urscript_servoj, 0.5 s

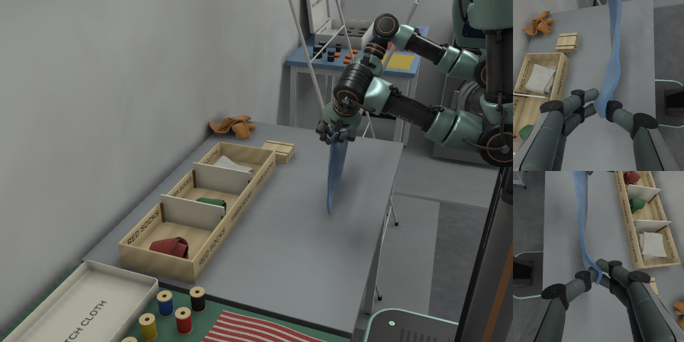R joints -19 -4 130 29 -95 5, 360 -104 253, 25 53 -81, 97 -7 25, 0, tips 0 -8 146, 12 5 148, -12 5 147. L joints -20 -1 129 31 -92 5, 359 111 242, 26 -53 -81, -96 -8 -25, 0, tips 0 6 144, 12 -8 146, -12 -8 146. Torso joints 940. Base. Camera 126 1246 800, 32 -81 -50, -93 -36 -1
servoj([-0.3266, -0.0658, 2.2701, 0.5067, -1.6545, 0.0822]) # right
rq_move(255) # right
set_thumb([0.000, -0.008, 0.146]) # right
set_index([0.012, 0.005, 0.148]) # right
set_middle([-0.012, 0.005, 0.147]) # right
servoj([-0.3465, -0.0259, 2.2478, 0.5332, -1.5982, 0.0943]) # left
rq_move(255) # left
set_thumb([0.000, 0.006, 0.144]) # left
set_index([0.012, -0.008, 0.146]) # left
set_middle([-0.012, -0.008, 0.146]) # left
set_torso([0.940])
set_base([0.000, 0.000, 0.0000])

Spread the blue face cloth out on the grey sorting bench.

servoj([-0.2829, -0.0736, 2.1652, 0.4762, -1.6271, 0.0579]) # right
set_thumb([0.000, 0.009, 0.139]) # right
set_index([0.012, -0.009, 0.141]) # right
set_middle([-0.012, -0.007, 0.141]) # right
servoj([-0.2998, -0.0359, 2.1210, 0.5088, -1.5591, 0.0524]) # left
set_thumb([0.000, -0.002, 0.140]) # left
set_index([0.012, 0.000, 0.142]) # left
set_middle([-0.012, 0.000, 0.143]) # left
set_base([0.000, 0.000, -0.0002])
